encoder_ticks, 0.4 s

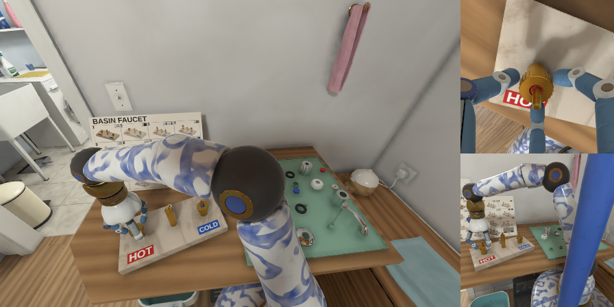R joints -32 21 30 90 -11 71 149, 325 378 77, 0 0 -100, 8 -100 0, 42, tips 0 -30 146, 25 14 146, -25 15 147. Torso joints 374. Base. Camera 25 139 570, 77 -11 -62, -14 -99 0
1681,2286,2384,3077,1926,2859,3745,42,0,-30,146,25,14,146,-25,15,147,374,0,0,2048

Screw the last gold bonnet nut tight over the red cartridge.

1739,2299,2463,3078,1894,2864,3447,44,0,-30,146,26,15,146,-26,15,147,374,0,0,2048
